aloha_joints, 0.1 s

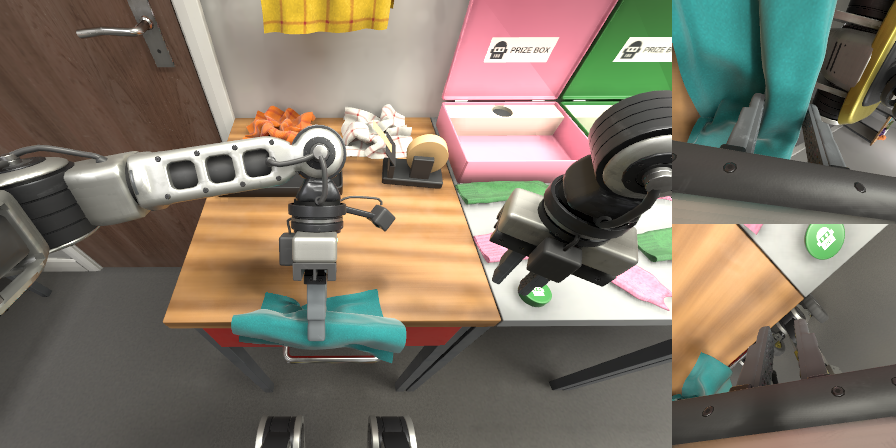R joints 60 66 -63 138 -99 98 99, 296 -229 902, 0 0 -100, -50 -86 0, 22. L joints 67 19 -84 98 -70 100 -8, 252 24 870, -68 1 -73, -73 -1 68, 38. Torso joints 382. Base. Head 0 52. Camera 115 0 1248, 62 0 -79, 0 -100 0
[1.162, 0.330, -1.464, 1.712, -1.214, 1.741, -0.137, 0.34, 1.041, 1.158, -1.103, 2.411, -1.727, 1.706, 1.720, 0.20, 0.382, 0.000, 0.000, 0.000, 0.000, 0.908]

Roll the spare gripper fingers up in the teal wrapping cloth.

[1.129, 0.334, -1.481, 1.704, -1.233, 1.720, -0.155, 0.25, 1.041, 1.159, -1.103, 2.411, -1.727, 1.705, 1.720, 0.20, 0.382, 0.000, 0.000, 0.000, 0.000, 0.908]
